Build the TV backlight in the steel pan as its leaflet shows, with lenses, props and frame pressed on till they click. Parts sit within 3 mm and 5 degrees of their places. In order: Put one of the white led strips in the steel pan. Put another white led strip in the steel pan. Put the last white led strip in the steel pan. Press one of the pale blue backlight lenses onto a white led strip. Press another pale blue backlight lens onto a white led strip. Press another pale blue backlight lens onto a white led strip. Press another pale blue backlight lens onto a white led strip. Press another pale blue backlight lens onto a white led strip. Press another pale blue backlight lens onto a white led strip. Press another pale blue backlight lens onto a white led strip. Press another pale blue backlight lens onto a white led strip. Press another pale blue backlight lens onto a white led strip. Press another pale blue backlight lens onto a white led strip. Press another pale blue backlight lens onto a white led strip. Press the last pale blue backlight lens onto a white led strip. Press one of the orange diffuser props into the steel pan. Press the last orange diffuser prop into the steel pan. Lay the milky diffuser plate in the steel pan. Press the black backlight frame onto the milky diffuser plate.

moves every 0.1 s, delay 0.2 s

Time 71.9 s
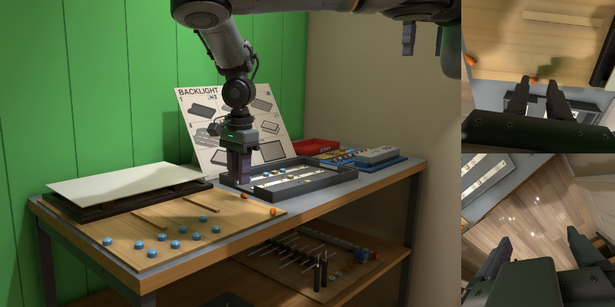C513 R623497509500600500595500532094e697401507 L503573479500600501437500578030e489474411

L474502452e512499453
L475503454e515501457
L481507464e511500469
L488510477e507500484
L494507489
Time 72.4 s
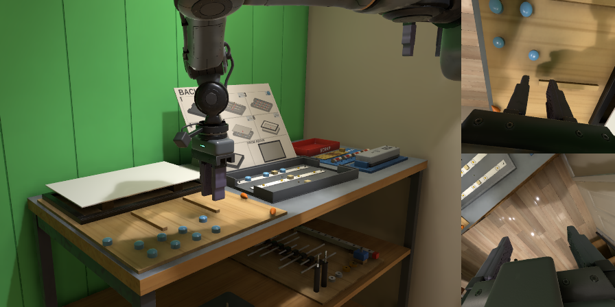C513 R623497509500600500595500532094e697401507 L489574453500600500437500578030e495473387

hold
L499500500
hold
L500501500
L500507500
L500514500
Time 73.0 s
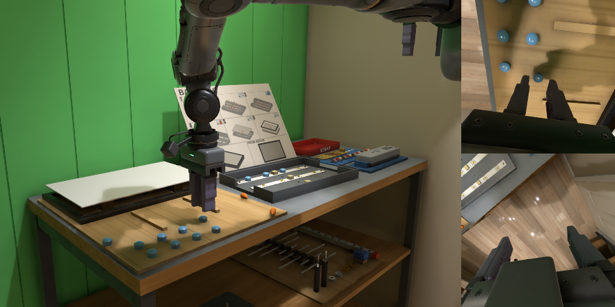C513 R623497509500600500595500532094e697401507 L486577449500600500437500578030e496473385

L500516500
L500515500
L500509500
hold
hold
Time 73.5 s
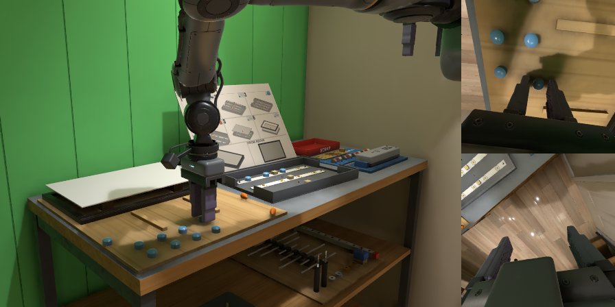C513 R623497509500600500595500532094e697401507 L486584449500600500437500578030e494473388

L500500500500500500470
hold
hold
hold
hold
hold
